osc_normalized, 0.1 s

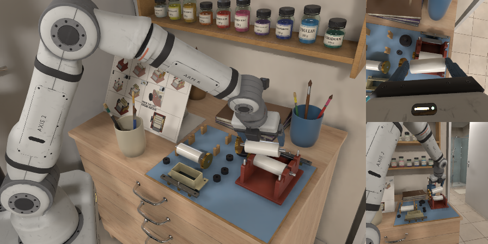R 659 -5 180, 40 28 -87, 73 -68 12, 93. Camera 295 -613 722, 19 80 -57, 96 -27 -7

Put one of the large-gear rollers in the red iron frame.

[0.008, -0.034, -0.057, 0.050, 0.023, -0.095, -0.50]
